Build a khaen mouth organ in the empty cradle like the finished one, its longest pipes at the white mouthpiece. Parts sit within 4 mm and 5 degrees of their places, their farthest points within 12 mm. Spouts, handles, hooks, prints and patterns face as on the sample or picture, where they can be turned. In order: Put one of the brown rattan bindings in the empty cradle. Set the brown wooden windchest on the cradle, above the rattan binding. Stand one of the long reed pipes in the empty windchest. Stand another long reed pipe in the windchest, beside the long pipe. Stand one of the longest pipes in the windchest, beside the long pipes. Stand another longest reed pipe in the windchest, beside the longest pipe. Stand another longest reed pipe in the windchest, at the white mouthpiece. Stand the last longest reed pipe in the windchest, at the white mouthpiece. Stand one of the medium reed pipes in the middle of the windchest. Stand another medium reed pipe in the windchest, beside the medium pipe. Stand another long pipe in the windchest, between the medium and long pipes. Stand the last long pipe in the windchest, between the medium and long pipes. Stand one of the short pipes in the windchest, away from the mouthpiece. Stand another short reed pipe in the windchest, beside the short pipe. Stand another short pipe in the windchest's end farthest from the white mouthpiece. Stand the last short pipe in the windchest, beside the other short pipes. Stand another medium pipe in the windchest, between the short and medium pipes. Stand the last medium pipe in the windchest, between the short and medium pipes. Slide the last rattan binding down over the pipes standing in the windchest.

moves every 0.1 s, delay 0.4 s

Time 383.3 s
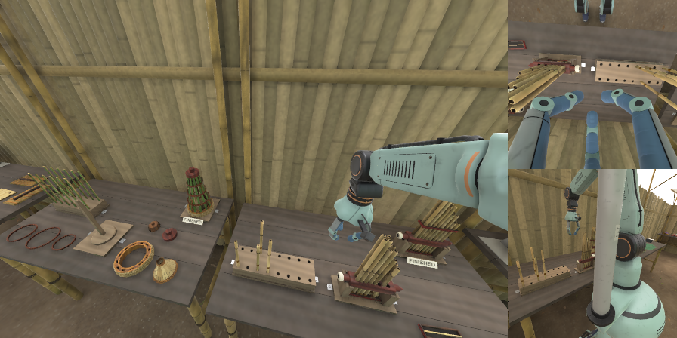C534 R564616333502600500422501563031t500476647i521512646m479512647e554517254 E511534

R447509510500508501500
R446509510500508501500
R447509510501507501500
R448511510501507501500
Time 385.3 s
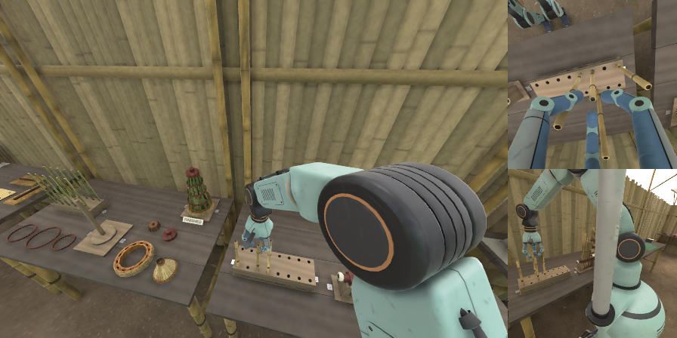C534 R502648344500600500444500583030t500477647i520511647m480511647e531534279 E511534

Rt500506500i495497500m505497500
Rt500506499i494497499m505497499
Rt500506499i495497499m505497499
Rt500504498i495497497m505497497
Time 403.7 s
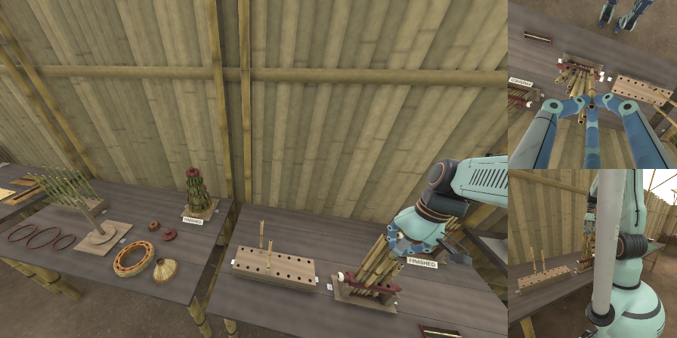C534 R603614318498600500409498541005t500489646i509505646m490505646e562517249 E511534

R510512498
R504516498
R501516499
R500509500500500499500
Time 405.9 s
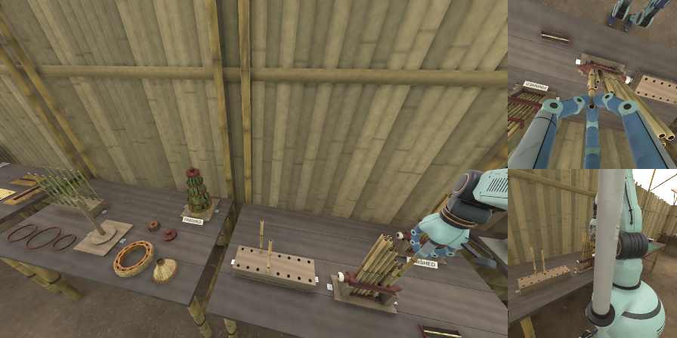C534 R625625322500600500410500544005t500488646i509505646m491505646e575524261 E511534

R500523500
R500532500
R500537500
R500537500
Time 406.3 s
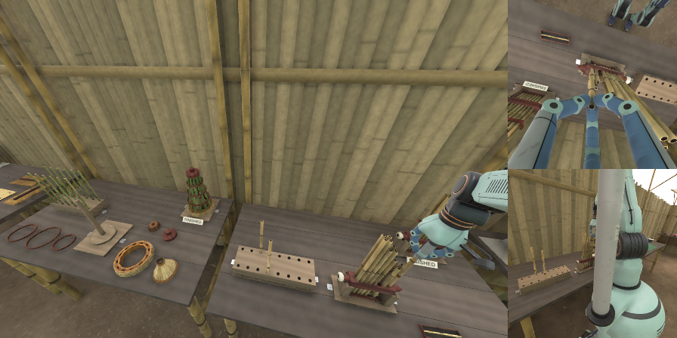C534 R626626322500600501410500544005t500488646i509505646m491505646e576524261 E511534

R500532500
R500523500
R500516499
R500509499
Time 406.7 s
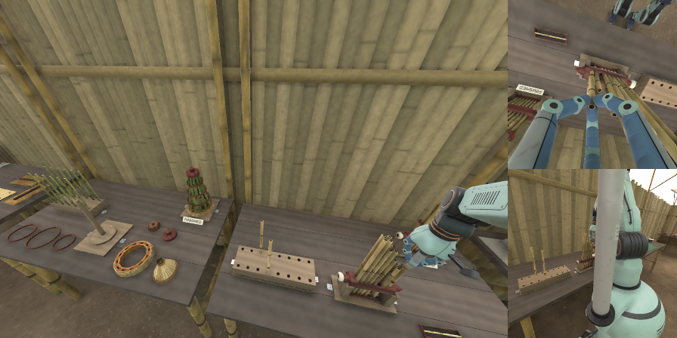C534 R626639322500600501410499544005t500488646i509505646m491505646e578527265 E511534

hold
R500502500
hold
Rt500514492i482490488m517488488
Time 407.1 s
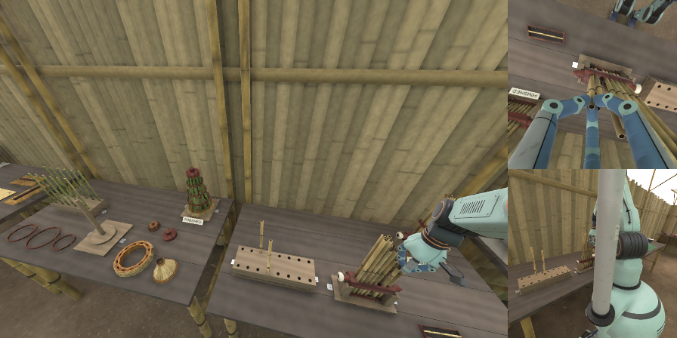C534 R626647322500600501410499544005t500488646i509505646m491505646e581531269 E511534

R500500500t500505498i494497497m506496497
Rt500499500i501500500m499500500
R500500500t500497500i503502500m497502500
R500499500
R500495500
R500490500
R500489500i502501500m499501500
R500490500
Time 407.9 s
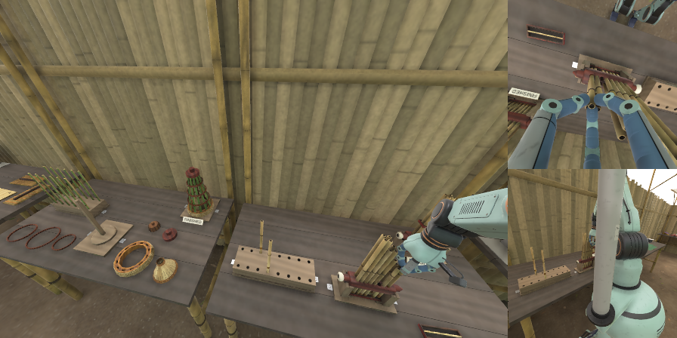C534 R625647322500600501410499544011t500486646i511506647m488507647e581531269 E511534

Rt500499500
hold
hold
R500500500
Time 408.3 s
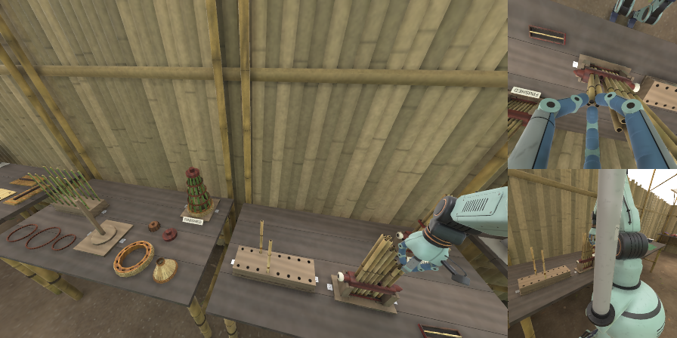C534 R625644322500600501410499544013t500485646i512507646m487507646e580529267 E511534

Rt500504500i496498500m504498500
R500501500
R500502500t500504500i496498500m504497500
Rt500504500i496498500m504497500
R500502500t500504500i496498500m504497500
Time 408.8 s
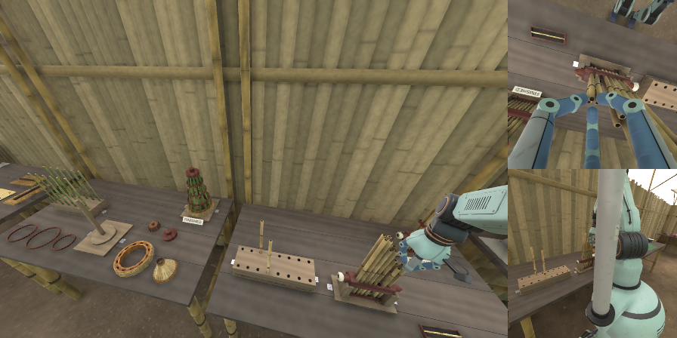C534 R625642322500600501410499544015t500484646i514508646m487508646e580529267 E511534

R500505500t500504500i496497500m504498500
R500508500t500504501i496497500m504498500
R500509500t500504500m501500499
R500511499t500504498i494496496m506496496
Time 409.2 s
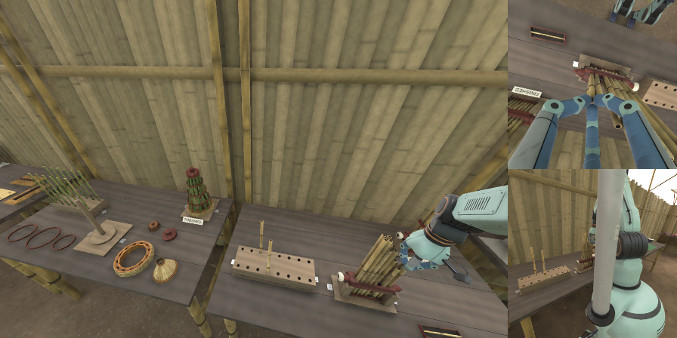C534 R625643322500600501410499544004t500490646i509505647m491505647e580529267 E511534

R500511500t500504496i492495494m508495495
R500511500t500506496i491494494m510494495
hold
hold
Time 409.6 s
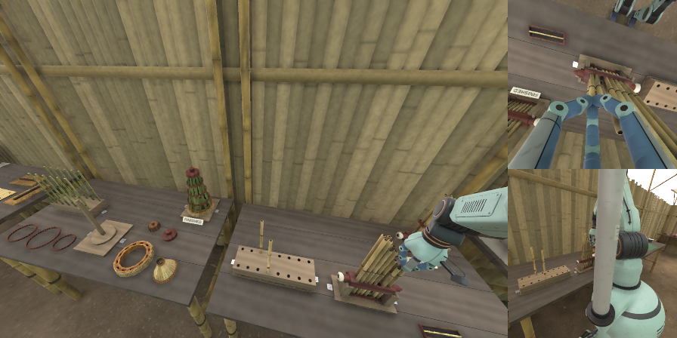C534 R626646322500600501410500544000t500493647i507504648m493505647e581530268 E511534

hold
R500493500t500506498i491495496
R500481500t500501499i497499497m503498497
R500466500t500491500i507504499m493504499
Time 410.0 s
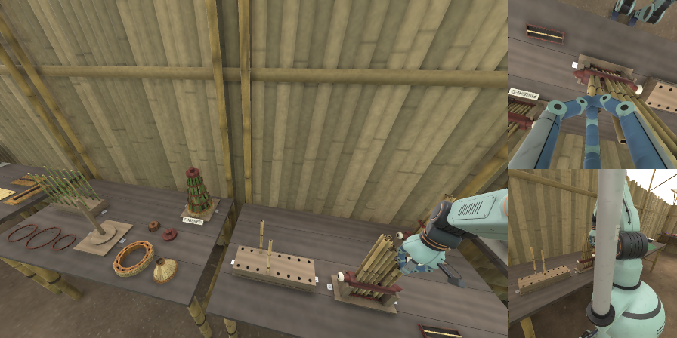C534 R626648322500600501410500544000t500492646i507503647m494503647e582531269 E511534

R500454499t500486500i513508500m486508500
R500449499t500486501i513508501m486508501
R499447500t500491500
R493447502
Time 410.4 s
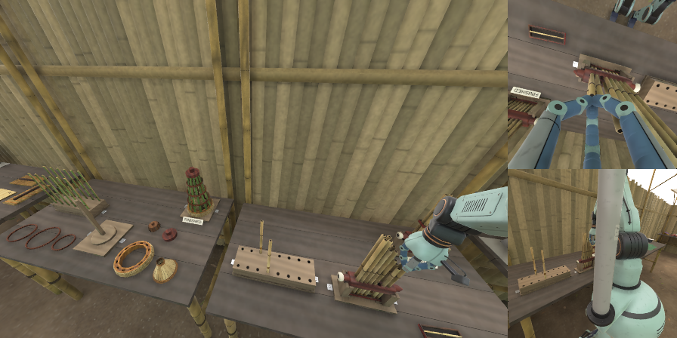C534 R625643321500600501410499544000t500492646i507503647m494503646e580530268 E511534

R486451503
R473463505500499500500
R462476507500497500500
R453492509499496501500
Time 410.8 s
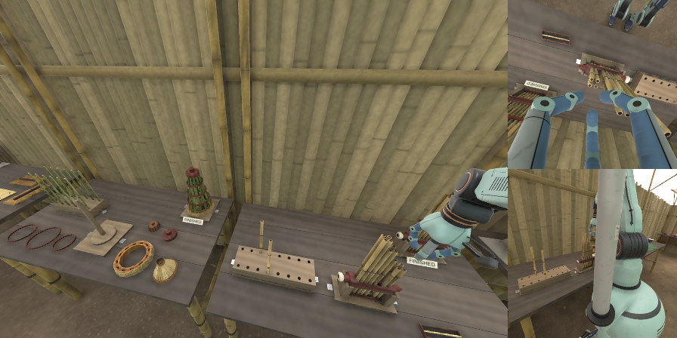C534 R624617322500600501410500544030t500476646i520511647m480511647e573522258 E511534

R449504509499496501500
R449512509500496500500
R449515509500497501500
R450515509500497501500
